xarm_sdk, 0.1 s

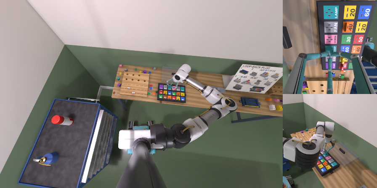R 516 -319 80, 2 14 -99, -79 61 7, 13, tips 0 -14 198, 10 6 197, -11 7 197. Base. Camera 37 -11 1083, 36 0 -93, -1 -100 -1
arm.set_servo_cartesian([515.6, -318.9, 80.2, 176.0, 6.7, -127.9])
arm.set_gripper_position(63)
arm.move_thumb(0.0, -14.2, 197.5)
arm.move_index(10.0, 5.7, 196.6)
arm.move_middle(-11.1, 6.5, 197.0)
base.move(0.0, 0.0, 0.0)

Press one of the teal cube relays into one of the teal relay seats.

arm.set_servo_cartesian([515.3, -318.0, 79.1, 175.9, 6.7, -127.9])
arm.set_gripper_position(71)
arm.move_thumb(0.0, -14.4, 200.1)
arm.move_index(11.0, 6.7, 199.7)
arm.move_middle(-12.1, 6.5, 199.9)
